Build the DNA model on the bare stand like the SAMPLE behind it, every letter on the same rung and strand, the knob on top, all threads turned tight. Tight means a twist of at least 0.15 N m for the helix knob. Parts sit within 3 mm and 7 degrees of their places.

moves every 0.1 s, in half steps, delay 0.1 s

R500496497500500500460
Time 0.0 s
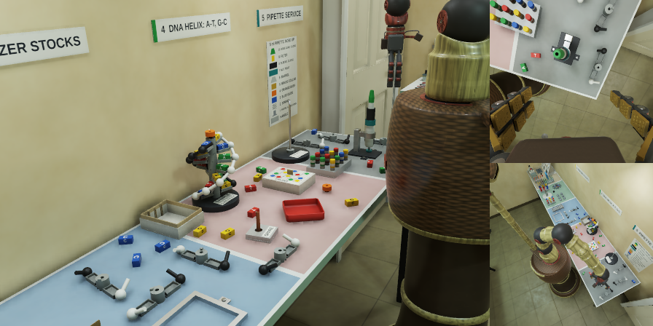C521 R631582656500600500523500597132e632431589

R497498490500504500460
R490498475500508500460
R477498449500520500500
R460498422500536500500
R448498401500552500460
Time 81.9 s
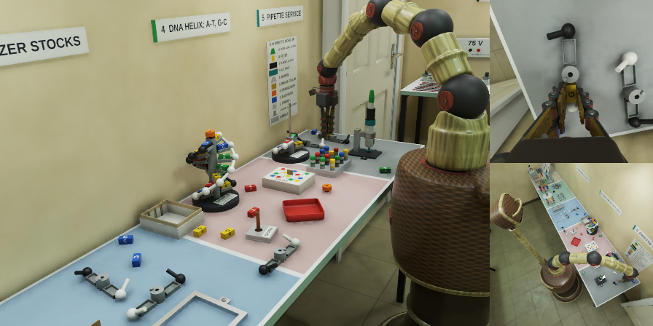C521 R580642711499600501428500431017e612514629

hold
hold
R500496497500500500514
hold
hold
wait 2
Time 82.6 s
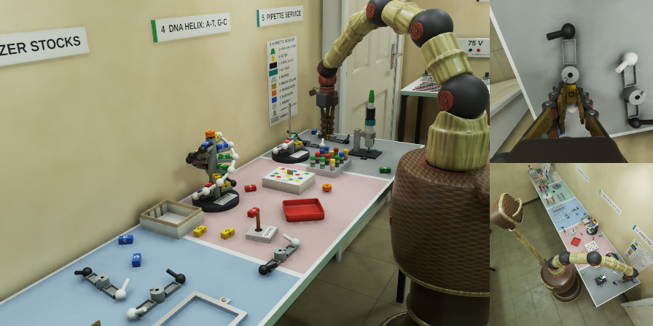C521 R580642711499600500428500431018e612514629

hold
hold
hold
R502488499
R502472499
R500450500500488500500
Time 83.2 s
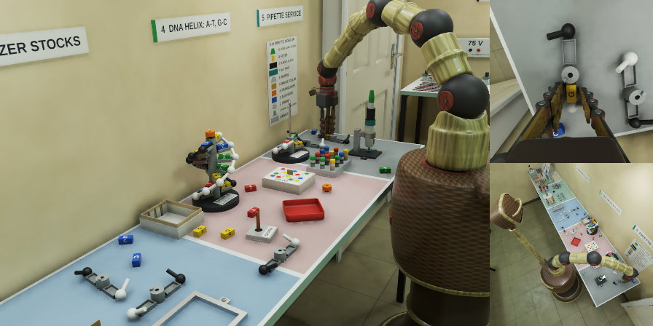C521 R580642711499600500428500431031e612513628

R498430504500464500500
R494426518500438500500
R488438533500418500500
R486458543500406500500
R482468548500402500500
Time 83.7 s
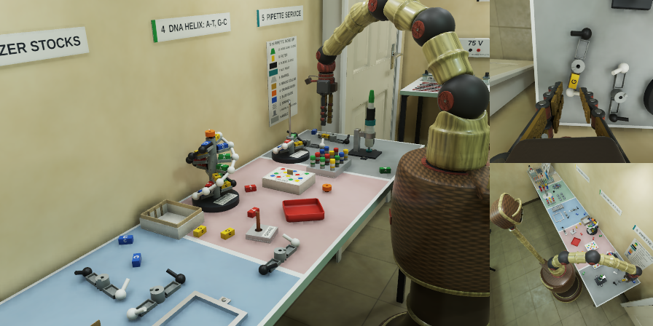C521 R578628714499600500458500409031e613509627

R481476546500402500500
R481486546502402499500
R483504545502400499500
R484520544501400502500
R486536537501404502500
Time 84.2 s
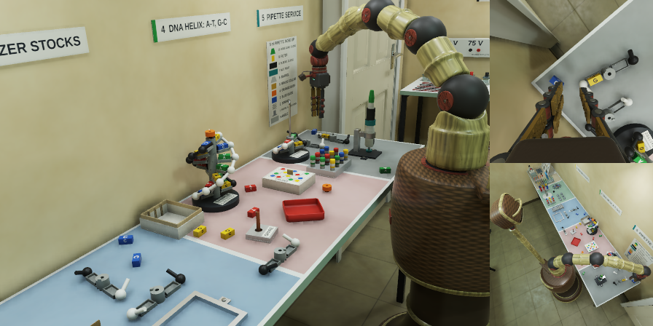C521 R573624727500600500541500409031e610519634

R488544533501412502500
R491542523503428500500
R494534515503450500500
R498520507503472500500
R500506503
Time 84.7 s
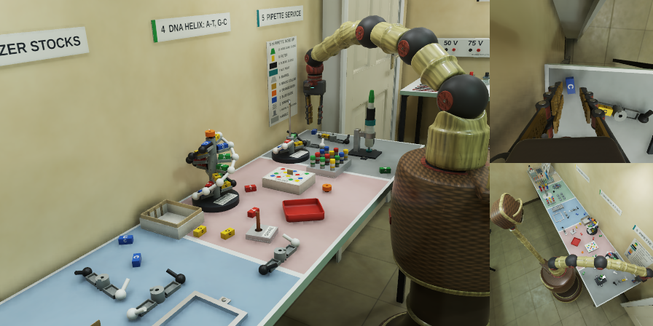C521 R570635735500600500589500455031e607532641

hold
hold
R502496496500500500500
R502498496
R502506493
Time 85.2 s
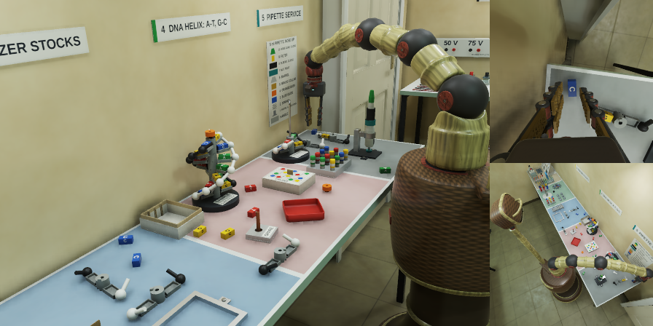C521 R570636735500600500591500459031e607534641

R504516492
R504524492
R503524495
R502520496
R500514497
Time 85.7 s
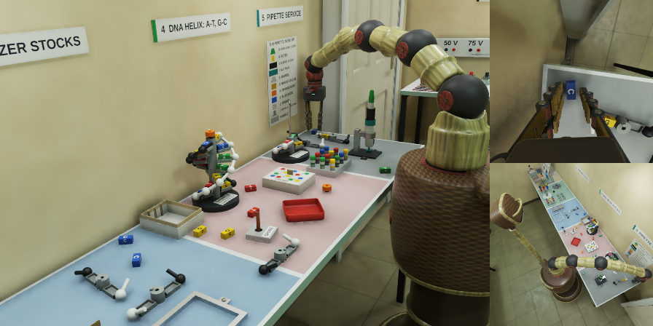C521 R570642734500600500591500459031e607535642

R500506497
hold
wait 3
R503496497
R505496496
hold
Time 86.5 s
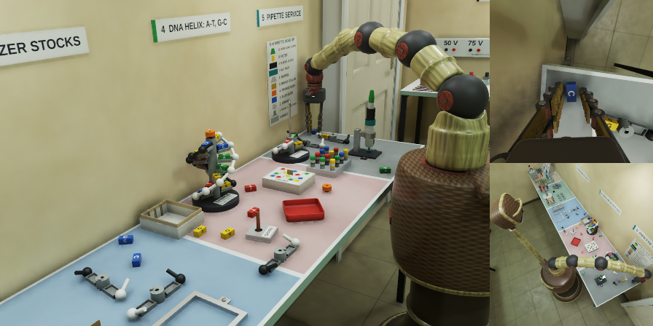C521 R570643735500600500591500459031e606537642

hold
hold
R500496497500502500481
hold
hold
hold
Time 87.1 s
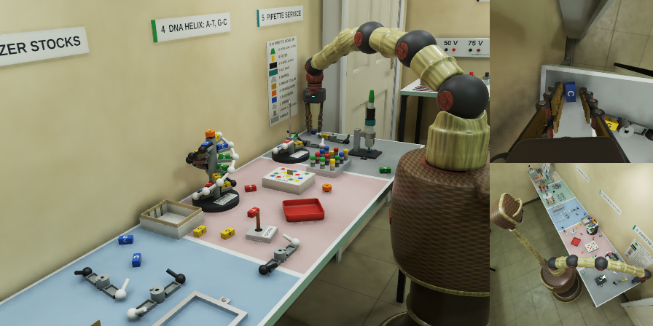C521 R570643734500600500591500458028e607537642

hold
hold
hold
hold
R502492496500500500494
R502480496500498500500
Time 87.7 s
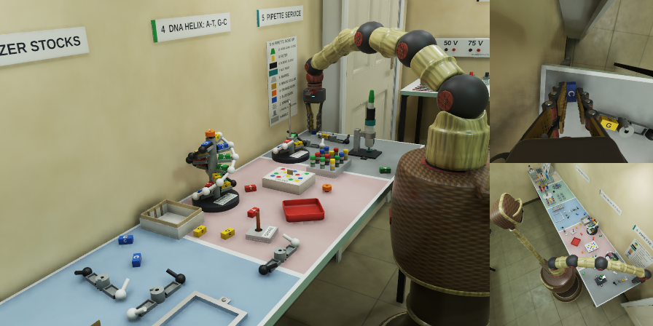C521 R571643734500600500591500458017e607537642

R503462495500496500500
R510436484501482502500
R519416466500464500500
R533406445500444500500
R542414427500432500500
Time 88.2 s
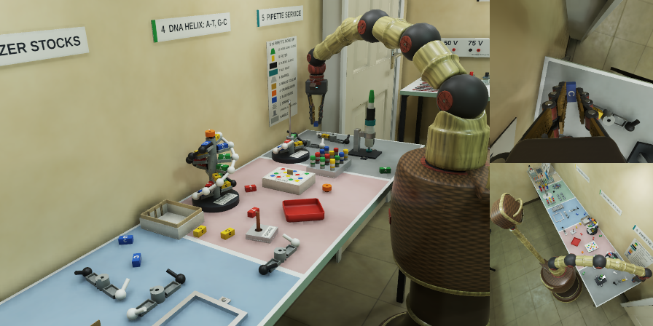C521 R574629729500600501598500480017e610521636

R550434416500424500500
R553454410499422498500
R555488406497422497500
R556518408496424498500
R551548414497432500500
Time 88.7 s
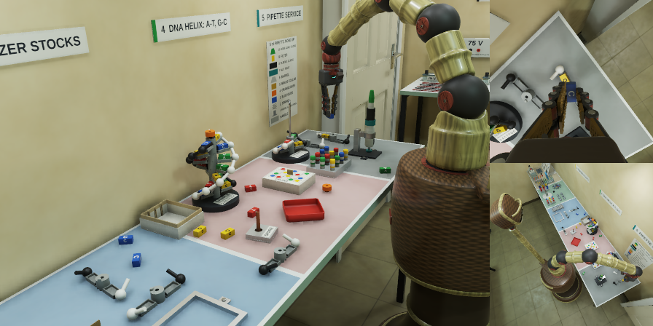C521 R587621707500600501590500544017e618500620

R543558429499442498500
R527554454499460498500
R512538477500478500500
R504518492500492500500
R502506496
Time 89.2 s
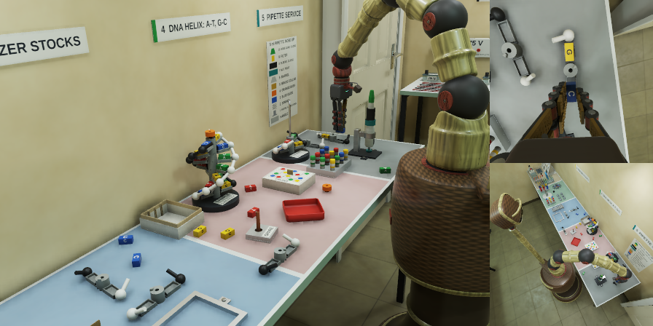C521 R593633697500600500572500569017e620499618

hold
hold
R502510499
R502524499
R503534497
R502530499
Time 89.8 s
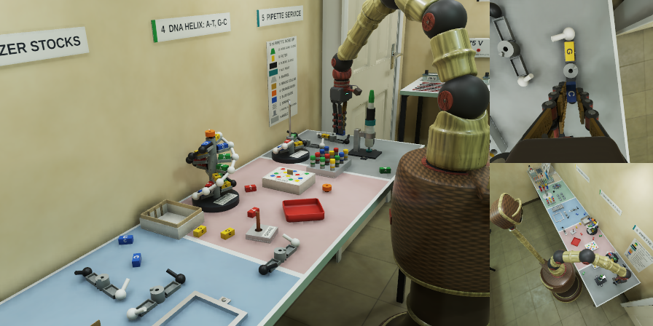C521 R593636697500600500572500569017e619501619

R502522499
R502514499
R502506499
R500504497
hold
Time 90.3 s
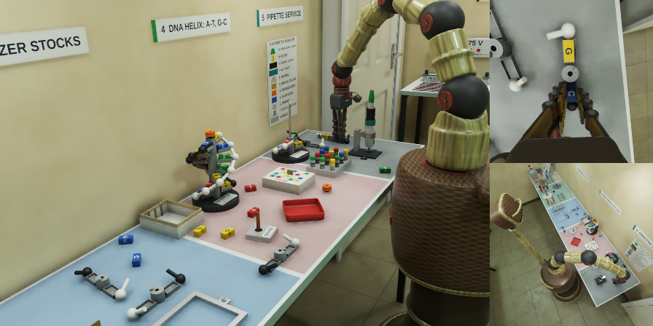C521 R593642697500600500572500569017e619504621

hold
hold
R502496499500498500526
hold
R502496499500500500500
hold
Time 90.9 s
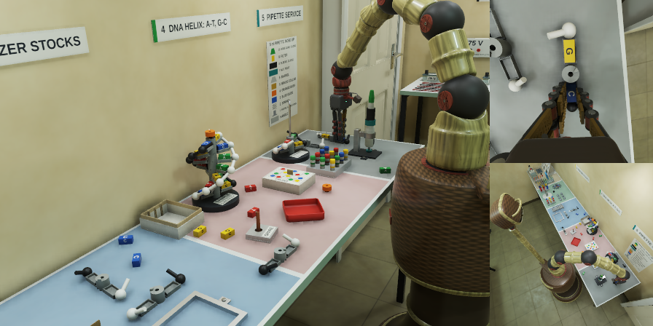C521 R593642697500600500572500570019e618504621

hold
hold
hold
hold
R502490499
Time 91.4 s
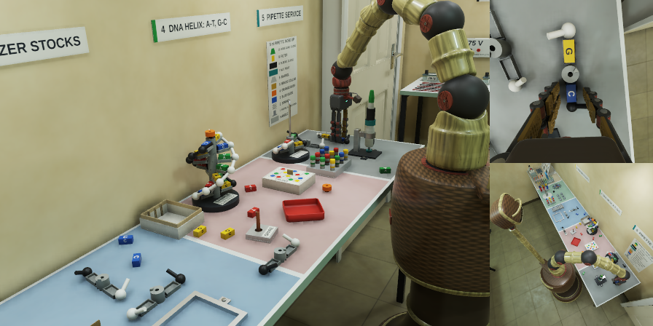C521 R593642697500600500572500569043e618504621

R502480499
R502458499496500495500
R499436498488500489500
R486440511478500479500
R475468526469500471500
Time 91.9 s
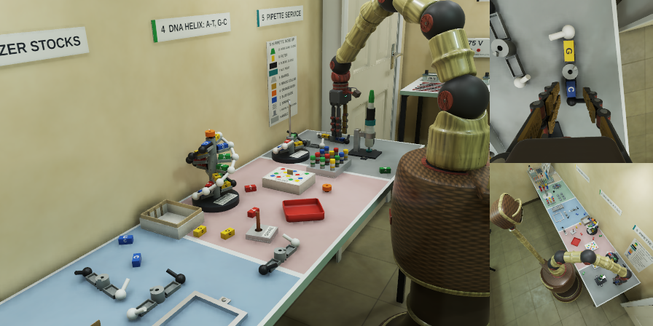C521 R593635697503600497572500569043e618502620

R467498535468500470500
R471508531475500476500
R483504517486500486500
R494496502495500494500
R500496497
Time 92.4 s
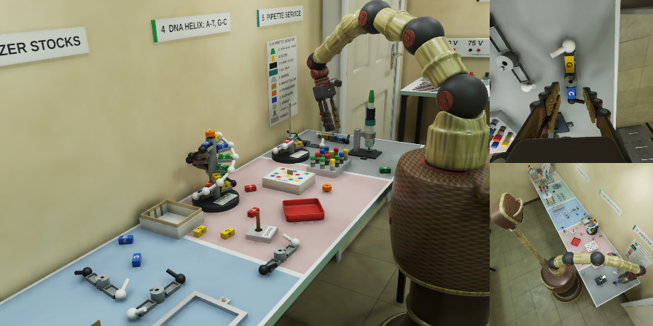C521 R586633705523594476572500570043e607520634

hold
hold
hold
hold
R500512497
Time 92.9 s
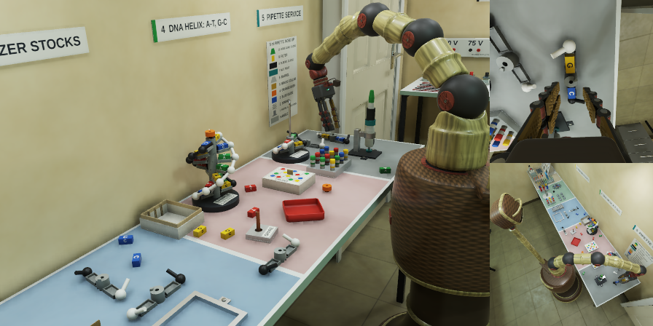C521 R586633705524594475572500569043e607521634

R499528498
R500542497
R500538500
R502528499
R502516499
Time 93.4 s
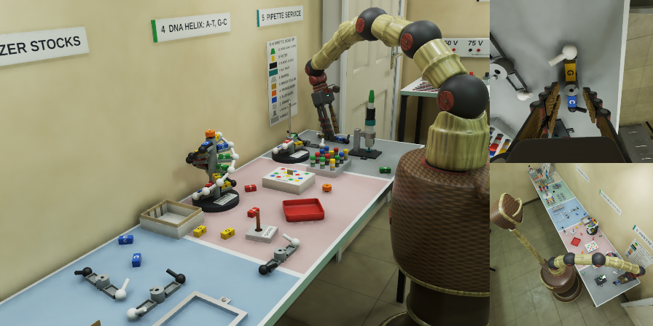C521 R585641705524594475572500569043e606527636

hold
hold
hold
hold
R502498496500500500477
hold
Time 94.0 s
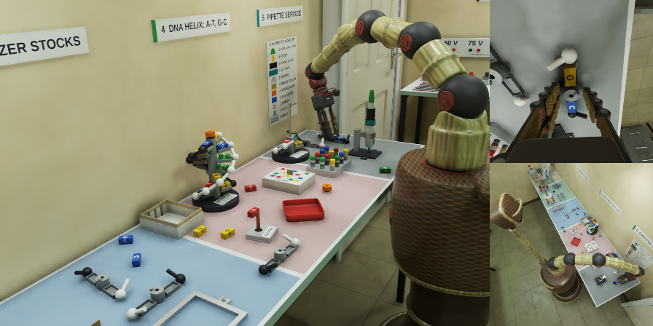C521 R585643705524594475572500569043e606527636

hold
R502494499
hold
R502496499
hold
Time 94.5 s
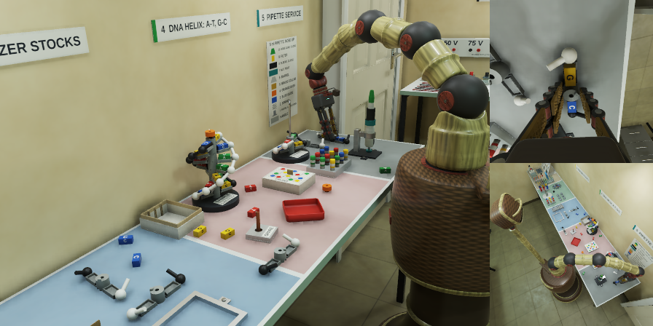C521 R585643705524594475572500569028e606527636

hold
Re501526494
Re501526494
R502494496500500500490
R499484493
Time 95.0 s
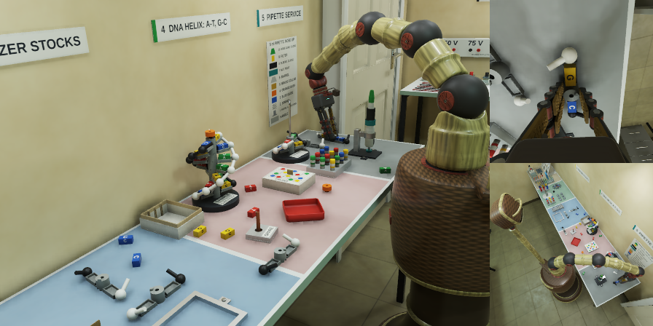C521 R585643705524594475572500569028e606529636

R494466489500498500500
R485438479501480502500
R475416466500460500500
R466404455502438499500
R464406452500426497500
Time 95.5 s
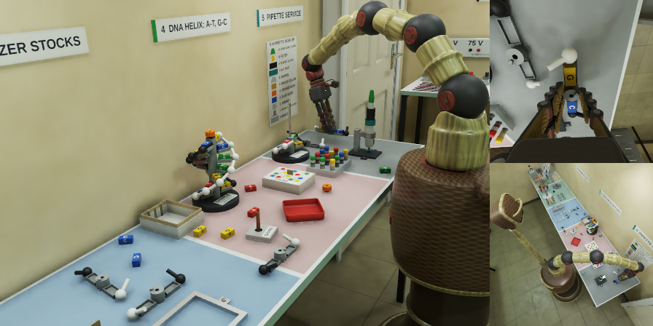C521 R581628699529594482553500585028e603516627

R465412454499416498500
R466418455497412500500
R466424455498410501500
R465428454500410500500
R462432453500410500500
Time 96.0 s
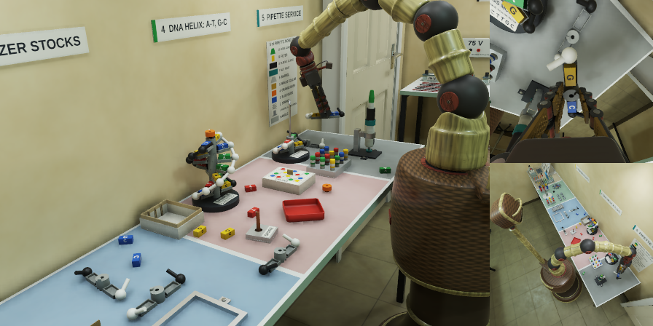C521 R572609688533594507480499598028e602496606

R461436452499408498500
R460440450499408498500
R458440449498410501500
R456442443498410501500
R454444440498410501500
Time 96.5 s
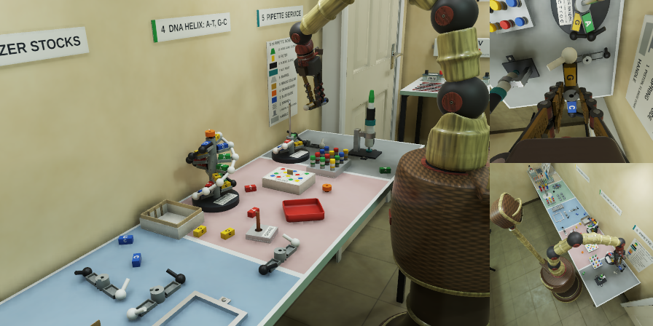C521 R562596678521594527421500561028e607483589

R448446436499412498500
R446448433499414498500
R443450430498422501500
R447454432498434501500
R459464446498454501500
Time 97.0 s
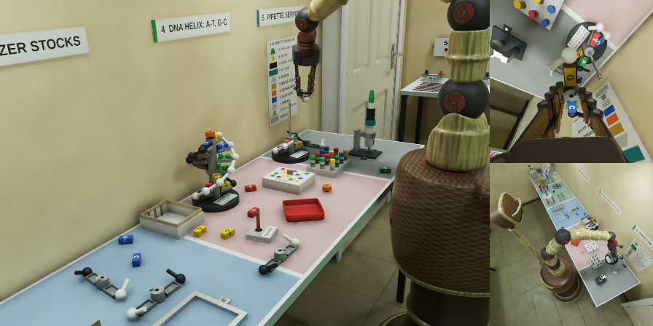C521 R547583660496594535401501488028e618472570

R471476464498472501500
R486488483498488501500
hold
hold
R503496497500500500500
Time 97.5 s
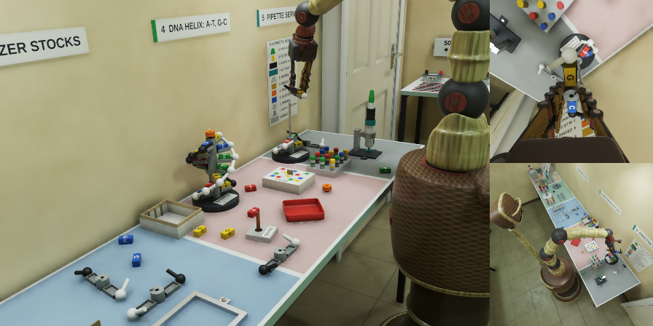C521 R543580655492594533403500475028e620471568

hold
R499500498
R490504503
R481508508
R472508513
R470508514
